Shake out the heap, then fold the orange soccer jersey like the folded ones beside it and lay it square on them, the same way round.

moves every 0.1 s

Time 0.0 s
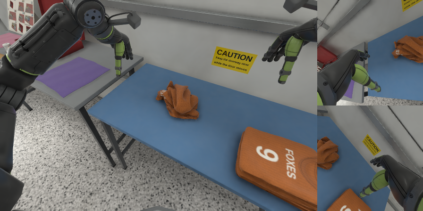C546 R584555341500600500519500598096t515488623i521606624m504606625r487607622l472604602e621545266 L470566366500600500480500402096t515512623i521394624m504394625r487393622l472396602e405555313 E511546

R500499499 L500499499
E490501
E465505
E432509
E407513
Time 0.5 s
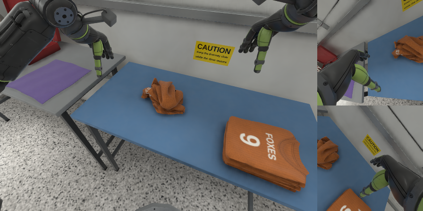C548 R564554354500600500502500600096t515488623i521606624m504606625r487607622l472604602e614544287 L447566360500600500497500400096t515512623i521394624m504394625r487393622l472396602e392555295 E501547

E399513
E414511
E444507
hold
hold
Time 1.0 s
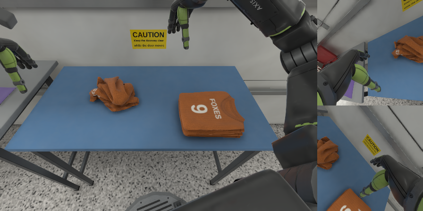C550 R516553369500600500467500594096t515488623i521606624m504606625r487607622l472604602e586543324 L405565333500600499533500406096t515512623i521394624m504394625r487393622l472396602e376554254 E480550

hold
hold
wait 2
B500501499
B501507494
B504518484
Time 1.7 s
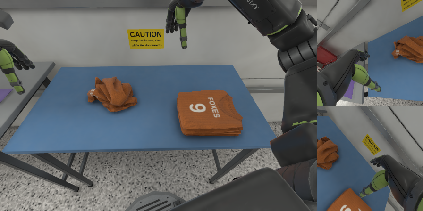C550 R515553369500600500466500594096t515488623i521606624m504606625r487607622l472604602e585543325 L404565333499600499534500406096t515512623i521394624m504394625r487393622l472396602e376554252 E480550

B507532472
B509544462
B511552455
B513557450
B513558448
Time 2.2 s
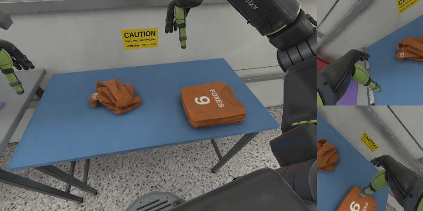C550 R515553369501600500466500594096t515488623i521606624m504606625r487607622l472604602e587543328 L404565333500600500534500406096t515512623i521394624m504394625r487393622l472396602e379554251 E480550

B513557449
B512552454
B510545460
B507535469
B504523481
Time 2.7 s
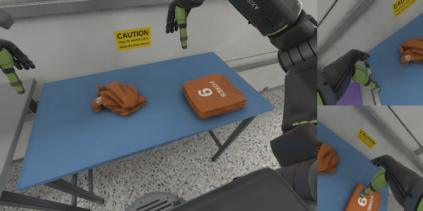C550 R516553369501600500466500594096t515488623i521606624m504606625r487607622l472604602e588543326 L405565333500600499534499406096t515512623i521394624m504394625r487393622l472396602e379554253 E480550

B502509492
hold
hold
hold
hold
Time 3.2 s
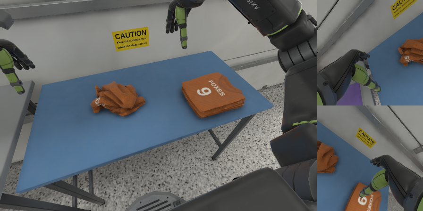C550 R515553369500600500466500594096t515488623i521606624m504606625r487607622l472604602e585543324 L404565333500600499533500406096t515512623i521394624m504394625r487393622l472396602e376554253 E480550

R497498498
hold
hold
hold
E509499
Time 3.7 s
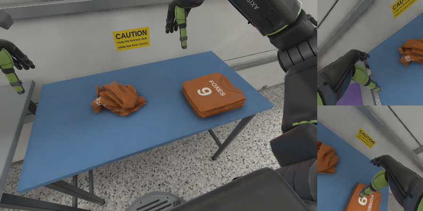C550 R515553369500600500466500594096t515488623i521606624m504606625r487607622l472604602e586543325 L404565333500600499534500406096t515512623i521394624m504394625r487393622l472396602e376554253 E480550

E532496
E559491
E575489
E569490
E545493
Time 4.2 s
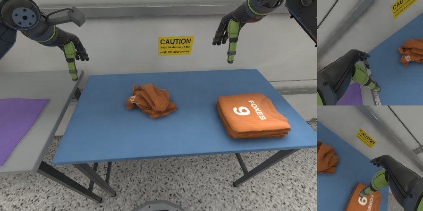C548 R556554358500600500496500600096t515488623i521606624m504606625r487607622l472604602e610544294 L439566356500600500504500400096t515512623i521394624m504394625r487393622l472396602e388555288 E497547

hold
hold
hold
hold
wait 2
R494508500t500508501i500493501m500492500r500492500l500494503 L506504503500506500500t500492501i500507501m500508500r500508500l500506503
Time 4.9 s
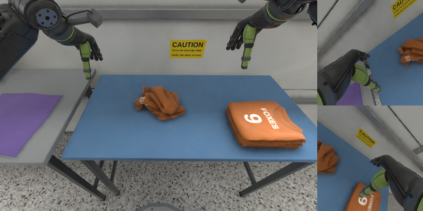C547 R562554355500600500501500600096t515488623i521606624m504606625r487607622l472604602e613544289 L445566359500600500499500400096t515512623i521394624m504394625r487393622l472396602e391555294 E500547

R489516501t500512501i500488501m500488500r500488500l500491505 L511509506500513500500t500489501i500512501m500512500r500512500l500509505
R487520501t500512501i500486501m500488500r500488500 L514512508500516500500t500488501i500514501m500512500r500512500
R487519501t500510500i500490500m500489500r500489500l501494503 L514511508501515500500t500488500i500511500m500512500r500512500l501506503
R486520501t500510501i500496501m500497500r500494500l501495502 L514511507501515500500t500488500i500511500m500512500r500512500l501509503
R486520501t500504500i500498500m500496500l500498501 L513511507500515500500t500488500i500511500m500512500r500512500l501510502
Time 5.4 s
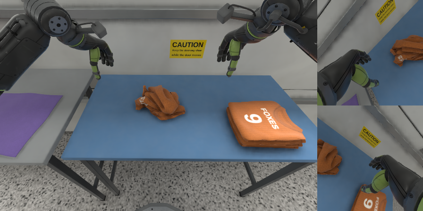C547 R556565356500600499501501600071t515504625i521589626m504591625r488590622l472594608e611548291 L452572363499600500472500404067t515495624i521413626m504412625r488411622l473407608e394559295 E500547

R487519501t500511500i500495500m500497500r500499500l500497501 L513511508500515499500t500488500i500511500m500512500r500512500l500511501
R487519501t501522498i500488499m500493499 L514511508500516499500t500489500i500512500m500512500r500512500l500512500
R487520501t500502500i500500499m500498500 L513511507501515500500t500490500i500505500m500505500r500505500l499511500
R487519501t500491500i500504500m500501500 L514511507501515500500t500498500i500505500m500505500r500505500l500505500
R488519501i500507500 L514511507500515500500t500498500m500503500r500503500l500503500
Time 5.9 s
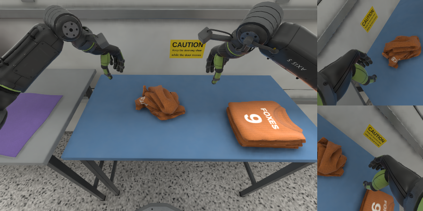C547 R548576357500600499501501600058t515514625i521586625m504587625r488589622l472591609e609553293 L460579368500600500446500416039t515480624i521426626m504425625r488425622l472425609e398562298 E500547

R487519501 L514511508500515500500i500503500m500501500
R487519501 L513512508501515500500t500489498i500507499m500503499
R487519501 L514511507501515499500t500497500i500502500m500501500
R487520501 L513511507500515500500t499500500i500499500
R487520501 L513511507500515500500t500504501
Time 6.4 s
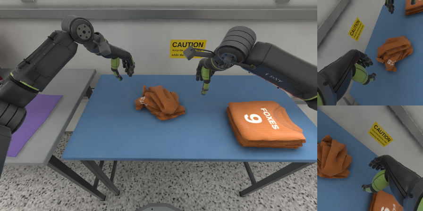C547 R541587358500600499501501600067t515506625i521588625m504588625r488589622l472591609e605558296 L467586372500600500424500435031t515475624i521431625m504429625r488428622l473426609e405565303 E500547

R488519501 L514511507500515500500
R488519501 L514510508500515500500
R487519501 L514511508501515500500
R487520501 L514511507501515500500
R487519501 L513511507500515500500
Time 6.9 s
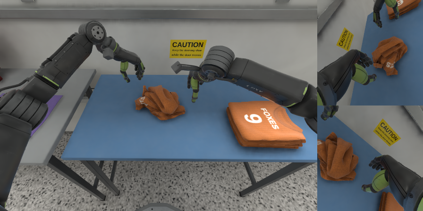C547 R535598359500600499501501600067t515506625i521588625m504588625r488589622l472591609e601563298 L475592377500600500409500459034t515478625i521429626m504429625r488428622l473426609e416567308 E500547

R487519501 L513511508500516500500
R487519501501500501500 L514511508500515500500
R488518501 L513510506500514500500
R492511500 L508506503501509500500
hold
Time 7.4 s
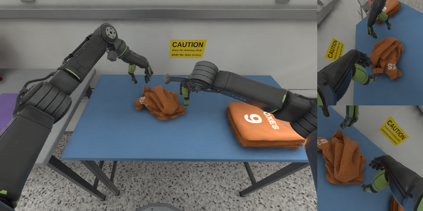C547 R528608360500600500501500600067t515506625i521588625m504588625r488589622l472591609e596568300 L481598381500600500401500483034t515478625i521429626m504429625r488428622l473426609e430564312 E500547

hold
hold
hold
hold
L500498498
R500498499
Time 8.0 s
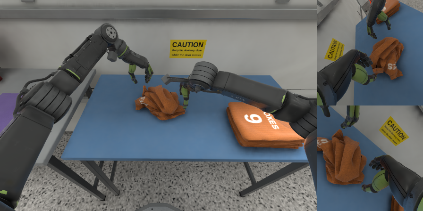C547 R528608360500600500501500600067t515506625i521588625m504588625r488589622l472591609e596568300 L481598381500600500401500483034t515478625i521429626m504429625r488428622l473426609e430564312 E500547

hold
hold
hold
R500505499 L499504498
R500511499 L499509498
R500514499 L499511498
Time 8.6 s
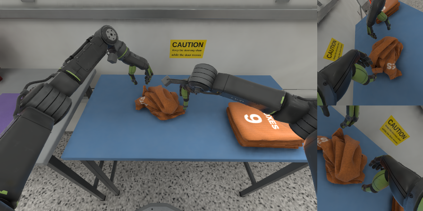C547 R528610360500600500501500600067t515506625i521588625m504588625r488589622l472591609e597569300 L481600380500600500401500483034t515478625i521429626m504429625r488428622l473426609e429566312 E500547

R500513499 L500511498
R500513499 L500511498
R500514499 L499510499
R499513499500500499500 L499510498
R499513499 L500511498
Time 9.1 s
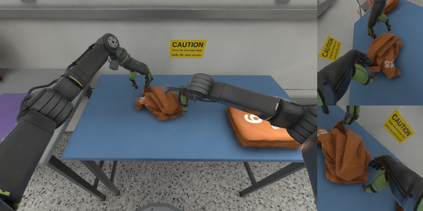C547 R528618360500600500501500600067t515506625i521588625m504588625r488589622l472591609e596572299 L481606380500600500401500483034t515478625i521429626m504429625r488428622l473426609e429569311 E500547

R500513499500500500500 L500511498
R500513499 L500510498
R500507499 L499506499
L499501499
hold
